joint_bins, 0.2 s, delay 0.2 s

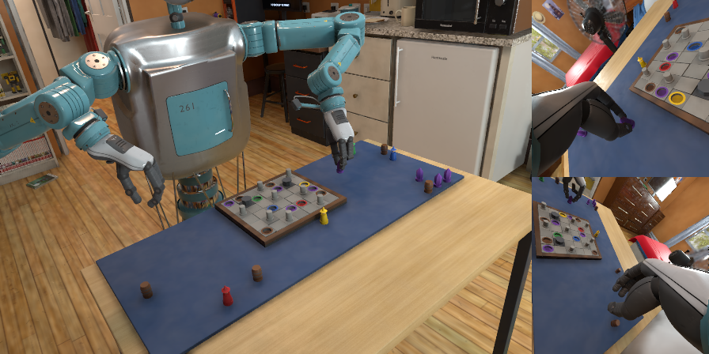R joints 66 70 -40 112 86 -72 -3, 512 -311 948, 0 0 -100, 79 62 0, 21, tips 15 29 124, 24 65 125, 6 65 125. L joints 104 53 -106 117 50 -55 64, 537 188 844, 0 0 -100, -96 27 0, 3, tips 15 -33 124, 16 -59 126, 6 -44 68. Torso joints 213. Base. Camera 1234 -482 1341, -74 47 -48, 58 81 -11

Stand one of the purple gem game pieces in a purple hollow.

128 128 128 128 128 128 128 53 128 128 128 128 128 128 128 128 128 127 107 135 137 125 115 142 0 128 128 128 128 128 128 128 128 128 128 128 128 128
